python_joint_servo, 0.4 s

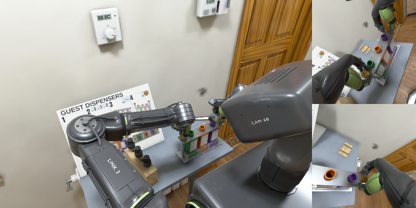R joints 98 69 -92 136 59 -90 88, 406 -270 1039, -1 1 -100, 93 -37 -1, 27, tips 16 25 124, 23 67 124, 7 67 125, -10 43 56, -22 41 51. L joints 102 16 -97 116 64 -69 75, 401 -69 1041, -1 1 -100, -84 54 1, 26, tips 19 -27 124, 24 -67 125, 5 -68 125, -10 -42 57, -22 -41 51. Torso joints 453. Base. Camera -63 295 1625, 73 -37 -58, -48 -87 -4
right.servo_j([1.702, 1.209, -1.608, 2.381, 1.026, -1.573, 1.541])
right.gripper.move(0.027)
right.move_thumb(0.016, 0.025, 0.124)
right.move_index(0.023, 0.067, 0.124)
right.move_middle(0.007, 0.067, 0.125)
right.move_ring(-0.010, 0.043, 0.056)
right.move_little(-0.022, 0.041, 0.051)
left.servo_j([1.788, 0.286, -1.686, 2.027, 1.118, -1.213, 1.304])
left.gripper.move(0.026)
left.move_thumb(0.019, -0.027, 0.124)
left.move_index(0.024, -0.067, 0.125)
left.move_middle(0.005, -0.068, 0.125)
left.move_ring(-0.010, -0.042, 0.057)
left.move_little(-0.022, -0.041, 0.051)
torso.move(0.453)
base.move(0.000, 0.000, 0.000)

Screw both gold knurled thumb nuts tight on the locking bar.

right.servo_j([1.663, 1.431, -1.571, 2.274, 1.339, -1.052, 0.526])
right.gripper.move(0.032)
right.move_thumb(0.015, 0.024, 0.124)
right.move_index(0.024, 0.069, 0.125)
right.move_middle(0.007, 0.073, 0.125)
right.move_ring(-0.010, 0.039, 0.064)
right.move_little(-0.021, 0.039, 0.058)
left.servo_j([1.813, 0.051, -1.686, 1.903, 1.181, -1.663, 1.987])
left.gripper.move(0.030)
left.move_thumb(0.015, -0.024, 0.124)
left.move_index(0.023, -0.070, 0.125)
left.move_middle(0.005, -0.070, 0.125)
left.move_ring(-0.010, -0.040, 0.062)
left.move_little(-0.021, -0.040, 0.059)
torso.move(0.452)
